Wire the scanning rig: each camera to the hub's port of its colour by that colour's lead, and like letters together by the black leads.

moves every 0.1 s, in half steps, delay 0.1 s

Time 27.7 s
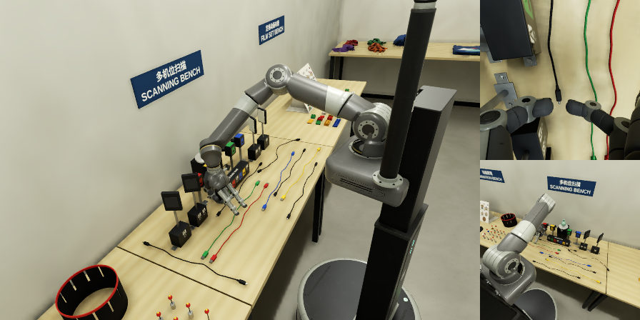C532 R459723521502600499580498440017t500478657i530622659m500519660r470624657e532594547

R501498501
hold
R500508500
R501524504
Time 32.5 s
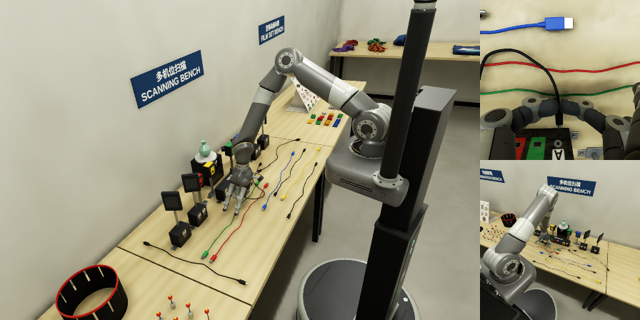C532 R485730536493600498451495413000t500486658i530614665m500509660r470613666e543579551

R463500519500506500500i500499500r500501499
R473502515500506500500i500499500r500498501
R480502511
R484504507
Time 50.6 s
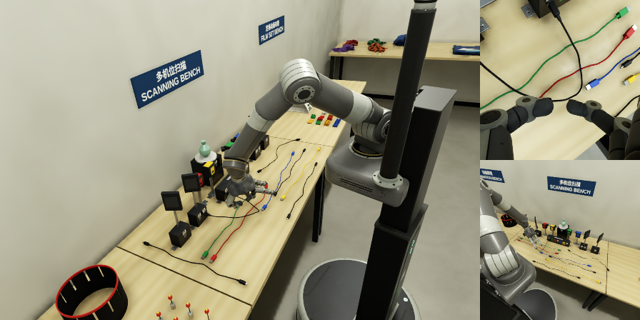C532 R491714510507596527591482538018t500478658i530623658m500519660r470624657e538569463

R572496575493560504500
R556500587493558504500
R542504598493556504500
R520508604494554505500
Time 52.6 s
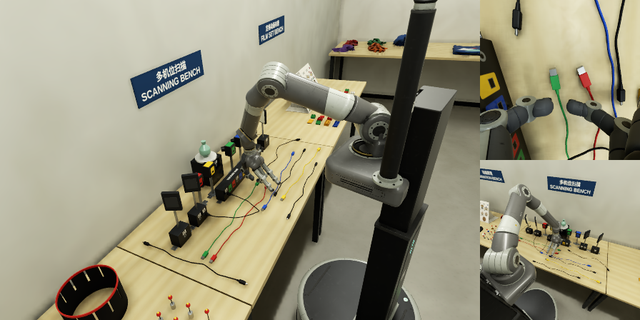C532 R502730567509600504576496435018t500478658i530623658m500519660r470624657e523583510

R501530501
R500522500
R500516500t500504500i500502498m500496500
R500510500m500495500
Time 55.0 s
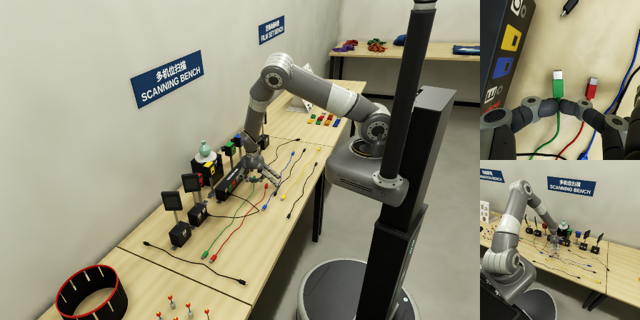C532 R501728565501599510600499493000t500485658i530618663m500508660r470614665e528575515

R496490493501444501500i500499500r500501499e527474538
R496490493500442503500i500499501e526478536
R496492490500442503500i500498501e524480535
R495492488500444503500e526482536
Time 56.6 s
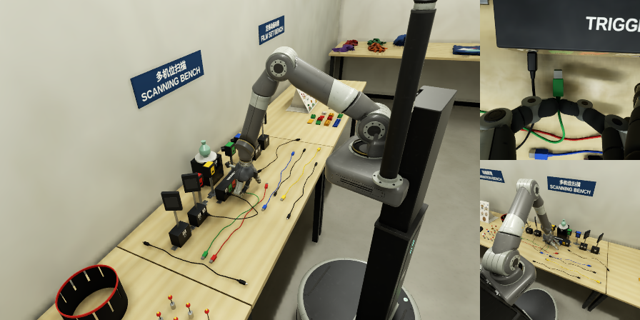C532 R486731547488599505547501588000t500486658i530616664m500508660r470614666e533573525

Rr500498501
R499500501500500503500
R491500505507504513500
R484500509512510519500
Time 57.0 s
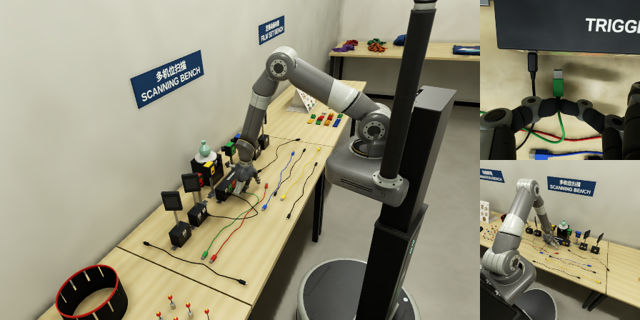C532 R486731547486599505547502588000t500486658i530613667m500508660r470612667e533573526

R483498508508508514500
R486500508
R487500509501500501500
R488500508
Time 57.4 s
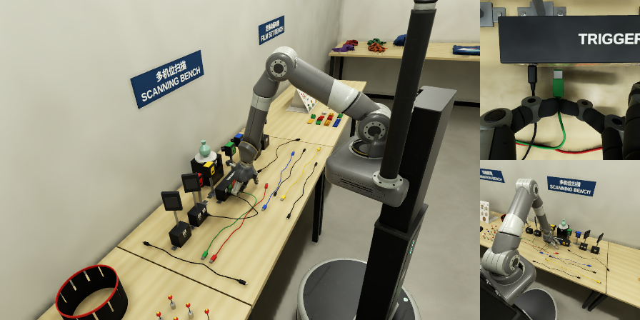C532 R482730549477597511551502586000t500486658i530614666m500508660r470611667e533573525

R489500502
R488500505
hold
Ri500504497r500501500
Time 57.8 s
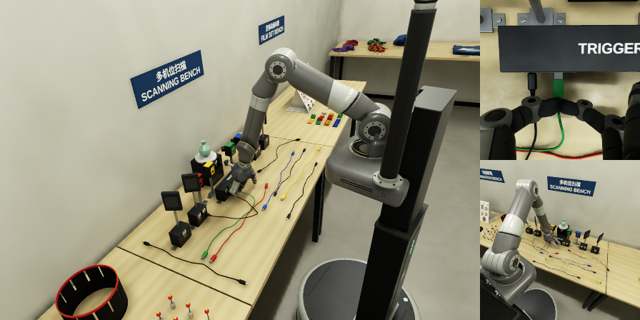C532 R480731550478597512551501586000t500486657i530614666m500508660r470611667e532574524

Rt500504499m500494497
Rt500504498
R491498505t500505498m500493496
R484498509496504498500m500492495
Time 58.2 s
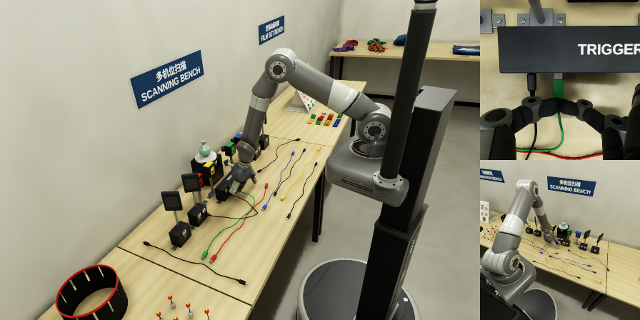C532 R480731550477597512551501586000t500486658i530617664m500508660r470613667e532574524

R477498516490506498500t500506497m500491495
R471498519r500499500
R468498522499502501500i500499500m500490494
R474498516t500507496i500499501m500489494r500498501
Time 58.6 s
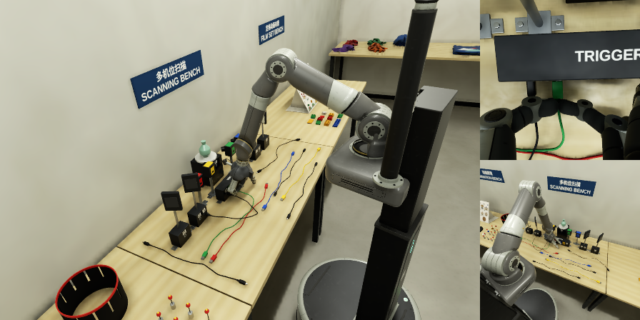C532 R478730551479597508553505585000t500486658i530617663m500508660r470612667e532575528

R475498518
Rt500508495i500496503m500487493r500497502
Ri500498502r500497502
R478498515t500509495
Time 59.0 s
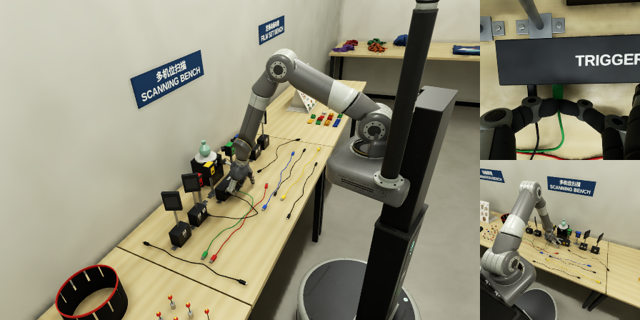C532 R478731551479598507553505585000t500486658i530616665m500508660r470610668e532575529

R488498511t500506497i500505496m500491495r500503498
R498498507t500502498i500507494m500500498r500511492
R500498506t500494500i500508493m500510500r500514489
Rt500493500i500508493m500512501r500512491
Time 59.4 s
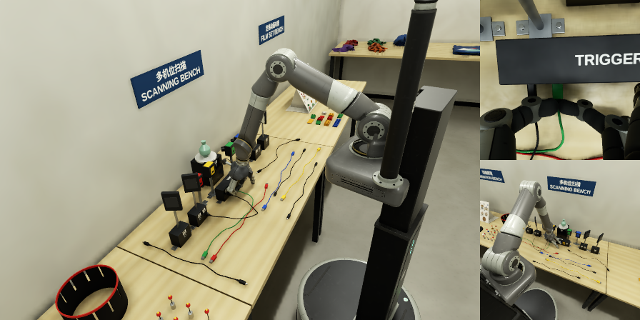C532 R478730551478597508553505585000t500485658i530617664m500508659r470612667e533575529

Rt500493500
R496498501t500494500r500504497
Rm500501500r500501499
R499496499t500496501
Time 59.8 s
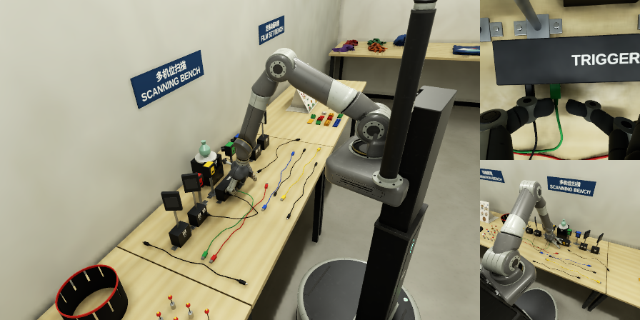C532 R478730552479597508553505584017t500479657i530624657m500519660r470624657e533574528

R510474496499492499500
R527454491499478496500t500500501
R543444487500462494500t500502500
R553448486499448493500
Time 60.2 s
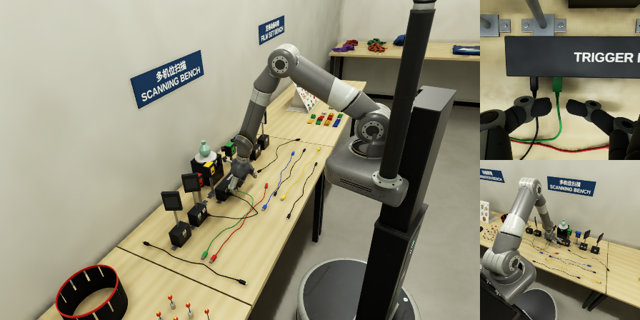C532 R481725551479598506546504588020t500476658i530625657m500519660r470625657e536569529

R553454486499442493500t500502500
R553458489499442493500
R550462489500442492500
R548466490500440492500
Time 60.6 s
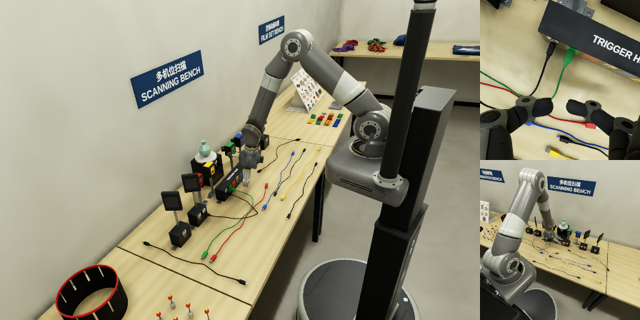C532 R492714548483599499506502600018t500478658i530625657m500519660r470625657e549559535

R547470495502440493500
R550472497503442492500
R552476500504442493500e540480517
R552482506504442493500
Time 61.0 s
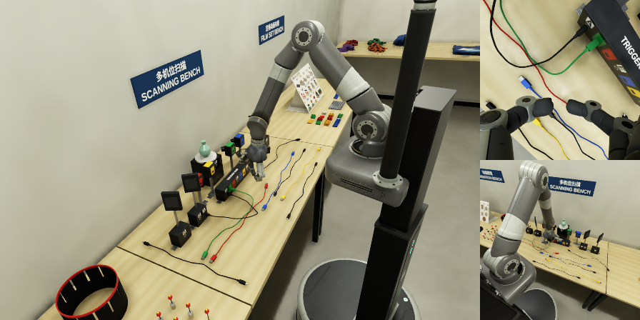C532 R504707546490599495461501592017t500479658i530625657m500519660r470625657e558553539

R553494516504444493500
R547508524504444496500
R527530532506442497500
R509548539506444497500
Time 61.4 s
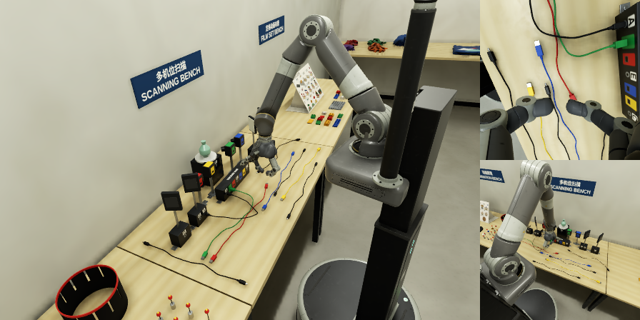C532 R515706549496600496424499565017t500479658i530625657m500519660r470625657e566551543

R493558539506446497500
R487560536507452499500
R489550527506470500500
R491536514503488500500
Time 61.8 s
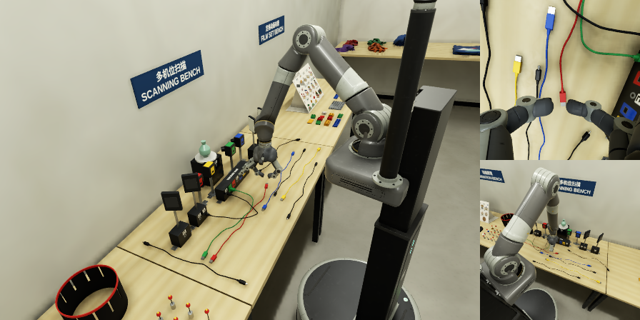C532 R515718558498600499404499529017t500479658i530625657m500519660r470625657e560560551

R496520507
hold
hold
hold
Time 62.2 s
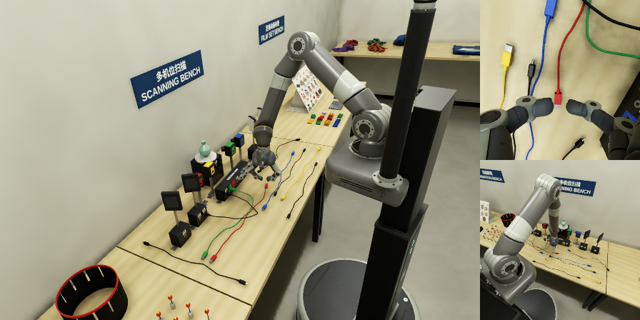C532 R514723560498600500403498523017t500479658i530625657m500519660r470625657e557565553

R522512488
R537528481500498500500
R513542493
R483550511500498500500
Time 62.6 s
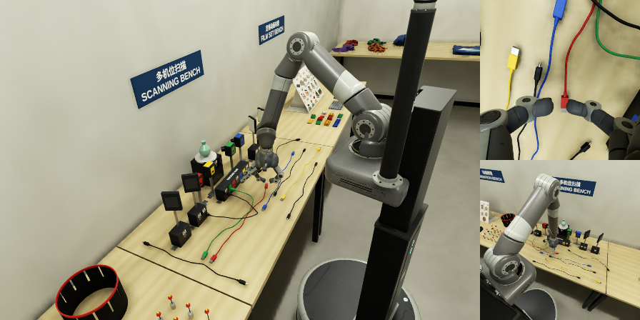C532 R518726558498600500403498523017t500479658i530625657m500519660r470625657e555565552

R475546515
R484536509
R493524504
R499518501t500504500m500496500
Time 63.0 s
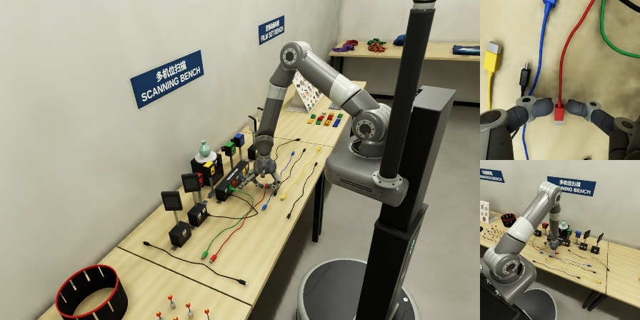C532 R514736560499600500402499522017t500479658i530625657m500519660r470625657e549574554

R500510500m500495500
Rt500504500m500495500
Rt500504500m500495500
Rm500495500
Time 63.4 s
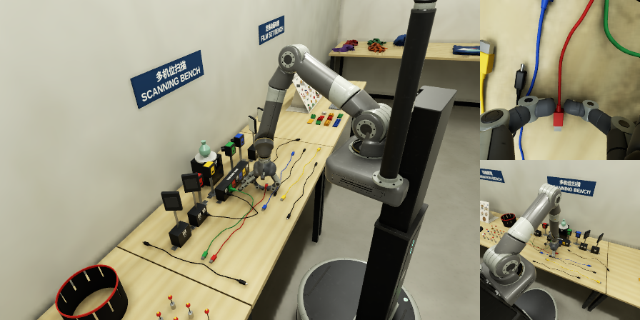C532 R514738560498600500402498522010t500482658i530625657m500515660r470625657e548576554

Rt500504500m500495500
Rt500504500m500495500
Rt500504500
Rt500502498i500499501m500495497r500499501
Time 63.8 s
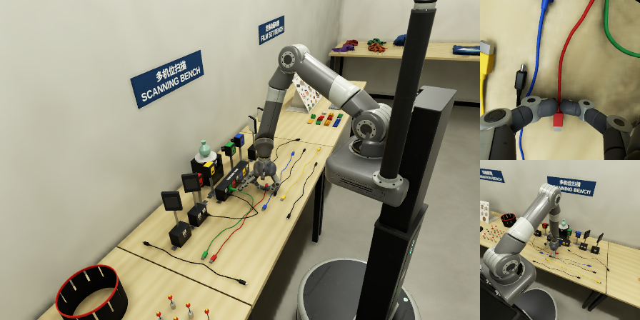C532 R514738560498600500402498522001t500485658i530625657m500510660r470625657e548576554

Rt500503498i500496503m500494497r500496503
R500500500i500494505r500494505
R500492500i500495505r500495505
R500482500500498500500i500496503r500496503
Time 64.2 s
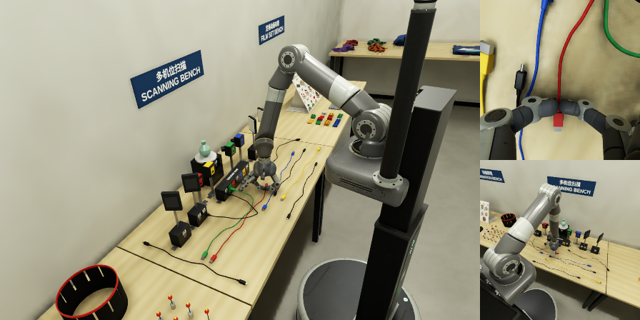C532 R514738560498600500402498522000t500486658i530621660m500509660r470621660e548576554

R502466496501492501500i500497502r500497502
R503452492501482501500
R503448483501466501500
R502450476501452501500
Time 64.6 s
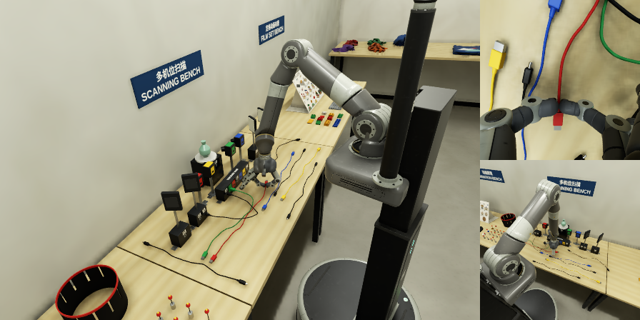C532 R514731559498600501401497515000t500486658i530617663m500509660r470617663e551570553

R495458474501448501500
R482468475501448501500
R471482481501448501500
R462496486500446503500e508514523
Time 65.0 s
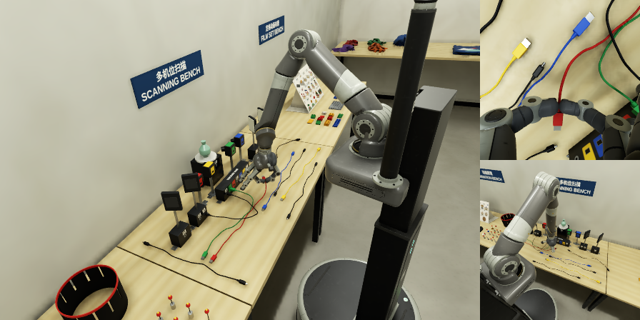C532 R513721554496600501403496476000t500486658i530617663m500509660r470617663e557563551

R458506493500448503500e505526531
R458512499500448503500
R459518503500448503500
R456520506498448504500
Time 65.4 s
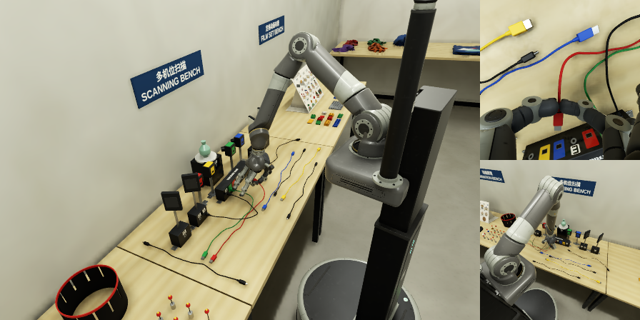C532 R504722552494600499421495439000t500486658i530617663m500509660r470617663e558568557

R454524510498450504500
R456526514498456504500
R463524513500472503500
R471518510501488501500
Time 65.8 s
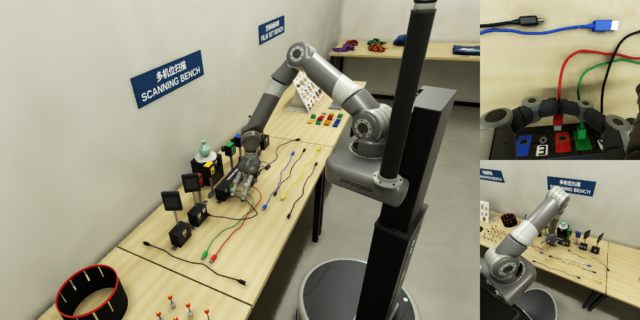C532 R494727554492600496450492414000t500486658i530617663m500509660r470617663e557579565

R484508504
R496500501
hold
hold
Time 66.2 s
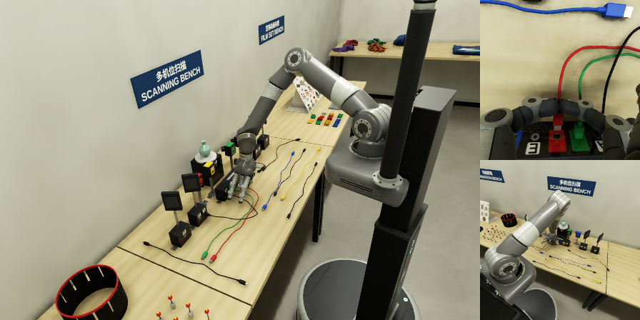C532 R490730555492600496455493411000t500486658i530617663m500509660r470617663e555583566

R490502507500498500500
R480502511499496499500
R480502511497496497500
R484504509
